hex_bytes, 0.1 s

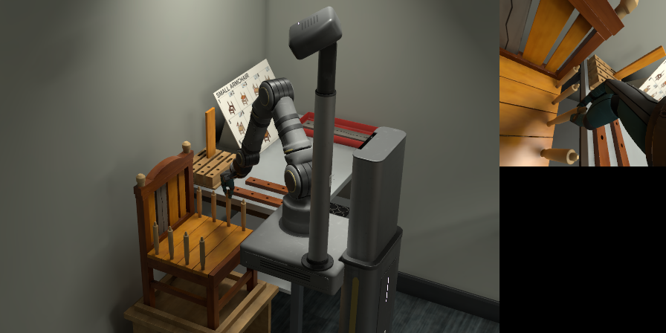R -73 1408 2419, -1 100 0, -53 0 85, 5, tips 14 26 104, 13 50 105, 6 38 53. Base. Camera 1782, 0 47 88, 100 0 0

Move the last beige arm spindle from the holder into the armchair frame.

8007FF827800800800FFF800800800800800800800800800800800800
